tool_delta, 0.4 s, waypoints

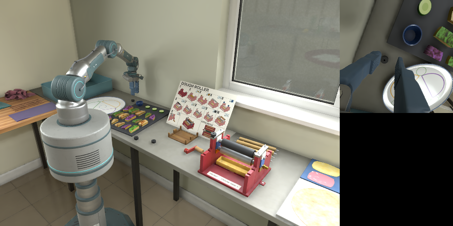R -284 752 1922, -2 100 -8, -46 -8 -89, 38. Base. Camera 838, 0 43 90, 100 0 0

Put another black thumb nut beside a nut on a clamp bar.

R474481539501499482500 B500500500
